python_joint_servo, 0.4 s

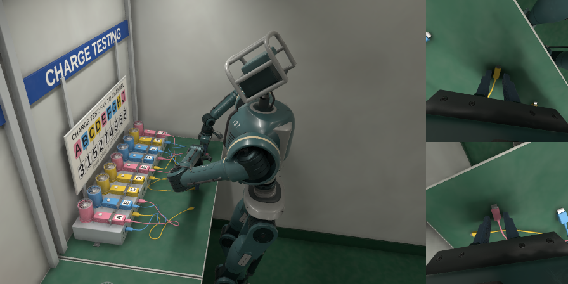R joints 45 87 -88 110 67 -49 -142, 292 -440 26, 5 -1 -100, 10 99 -1, 28. L joints 59 -8 -102 82 60 -80 -50, 293 -126 22, -1 0 -100, -57 82 1, 25. Torso joints 480. Base. Camera 111 1105 1068, 8 -84 -53, -99 -13 6
right.servo_j([0.781, 1.515, -1.542, 1.921, 1.162, -0.853, -2.472])
right.gripper.move(0.028)
left.servo_j([1.022, -0.137, -1.776, 1.433, 1.049, -1.396, -0.866])
left.gripper.move(0.025)
torso.move(0.480)
base.move(0.000, 0.000, 0.000)

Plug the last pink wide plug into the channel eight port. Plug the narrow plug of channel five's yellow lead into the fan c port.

right.servo_j([0.764, 1.496, -1.553, 1.899, 1.137, -0.824, -2.464])
right.gripper.move(0.000)
left.servo_j([1.004, -0.139, -1.791, 1.410, 1.028, -1.372, -0.871])
left.gripper.move(0.000)
